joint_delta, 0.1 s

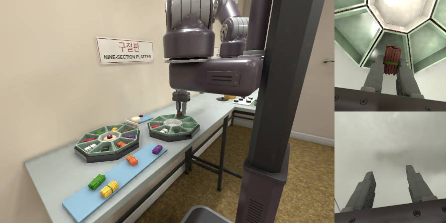R joints 41 42 16 117 -2 4 -46, 302 -401 154, 0 -1 -100, -12 99 -1, 55. L joints -53 63 18 80 -1 19 -30, 319 -154 65, 1 0 -100, 99 12 1, 25. Torso joints 900. Base. Camera -167 553 372, 61 -72 -33, -77 -63 -4

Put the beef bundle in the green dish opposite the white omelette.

L501508501494500497499499 B500500500
